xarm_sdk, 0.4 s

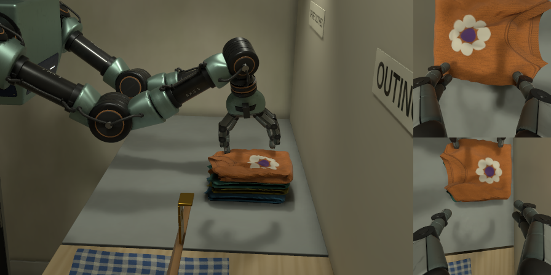R 668 -120 193, 14 36 -92, 99 -1 14, 112, tips 0 -65 146, 12 64 147, -12 64 147. L 678 76 103, 16 -36 -92, -98 1 -18, 112, tips 0 65 145, 12 -64 146, -12 -64 146. Base. Camera 611 -1377 628, -4 94 -33, 100 4 2
right.set_servo_cartesian([668.3, -120.4, 192.6, 171.2, -20.9, 92.8])
right.set_gripper_position(755)
right.move_thumb(0.0, -65.2, 145.6)
right.move_index(11.5, 63.7, 146.5)
right.move_middle(-11.5, 64.2, 146.8)
left.set_servo_cartesian([678.0, 76.2, 102.8, -169.2, -20.6, -94.1])
left.set_gripper_position(754)
left.move_thumb(0.0, 65.1, 145.4)
left.move_index(11.5, -64.0, 146.3)
left.move_middle(-11.5, -63.6, 146.4)
base.move(0.0, 0.0, 0.0)

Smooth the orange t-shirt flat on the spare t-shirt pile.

right.set_servo_cartesian([668.3, -120.2, 192.6, 171.2, -20.9, 92.8])
right.set_gripper_position(760)
right.move_thumb(0.0, -65.0, 145.6)
right.move_index(11.5, 63.7, 146.2)
right.move_middle(-11.5, 64.5, 146.7)
left.set_servo_cartesian([677.3, 76.3, 117.0, -169.2, -20.6, -94.2])
left.set_gripper_position(753)
left.move_thumb(0.0, 64.7, 145.2)
left.move_index(11.5, -63.8, 146.0)
left.move_middle(-11.5, -64.4, 146.1)
base.move(-0.1, 0.0, 0.0)
